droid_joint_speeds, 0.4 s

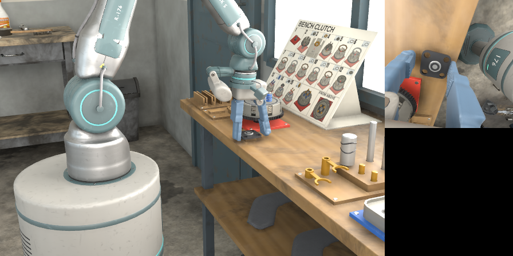R joints 7 15 129 1 41 -87, 408 -45 10, -7 2 -100, -98 20 7, 68. Torso joints 84. Base. Camera -291 -1059 437, 46 83 -31, 87 -49 -3

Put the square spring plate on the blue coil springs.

[0.00, 0.00, 0.00, 0.00, 0.00, 0.00, 0.50, 0.000, 0.000, 0.000, 0.000]
